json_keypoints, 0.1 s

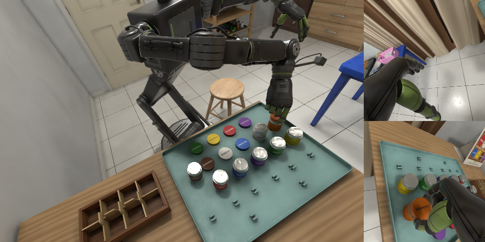R 549 -53 75, -1 1 -100, 40 -92 -1, 30, tips 15 16 124, 15 77 125, 6 45 63, -10 43 56, -22 42 51. L 437 281 208, 0 0 -100, -100 0 0, 96, tips 15 12 123, 21 -106 124, 4 -106 125, -13 -107 122, -28 -104 102. Base. Camera 607 -566 570, -52 45 -73, 77 62 -17
{"right": {"points": [549.9, -54.1, 194.5, 539.4, -30.7, 74.7, 559.2, -76.2, 74.4], "thumb": [15.0, 16.2, 124.0], "index": [15.1, 76.9, 125.2], "middle": [6.1, 44.8, 63.1], "ring": [-10.1, 43.2, 55.6], "little": [-21.9, 42.1, 50.9]}, "left": {"points": [437.6, 281.5, 328.2, 379.3, 281.4, 208.4, 495.3, 281.4, 208.1], "thumb": [15.1, 12.0, 123.1], "index": [21.1, -105.7, 124.2], "middle": [4.0, -106.2, 125.3], "ring": [-12.5, -106.9, 121.5], "little": [-28.1, -104.4, 102.2]}, "base": [0.0, 0.0, 0.000]}

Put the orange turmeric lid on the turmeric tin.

{"right": {"points": [548.8, -55.3, 188.5, 541.3, -38.8, 68.6, 554.9, -70.2, 68.3], "thumb": [15.4, 28.0, 122.3], "index": [16.2, 64.3, 123.5], "middle": [6.1, 44.9, 63.1], "ring": [-10.4, 42.7, 55.8], "little": [-21.3, 41.2, 51.6]}, "left": {"points": [437.5, 281.5, 328.3, 379.2, 281.3, 208.5, 495.2, 281.3, 208.2]}, "base": [-0.1, -0.2, 0.000]}
